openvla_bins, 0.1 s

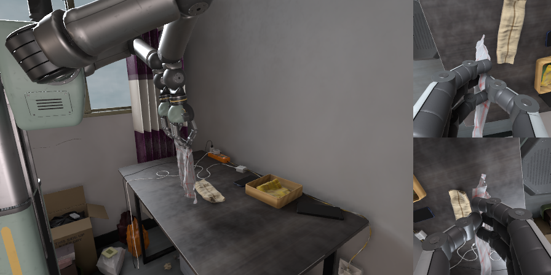R -75 21 826, 13 94 32, -92 23 -32, 0, tips 0 -10 146, 23 -3 145, 0 6 149, -23 -2 145. L -145 -14 1003, 17 96 22, 92 -23 31, 0, tips 0 6 145, 23 2 145, 0 -9 149, -23 4 145. Base. Camera 1255, -4 -97 -23

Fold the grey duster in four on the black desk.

122 129 129 128 137 131 0 128 128 128 128 128 128 128 128 128 128 128 128 129 128 131 128 137 132 1 128 128 128 128 128 128 128 128 128 128 128 128 128 128 128
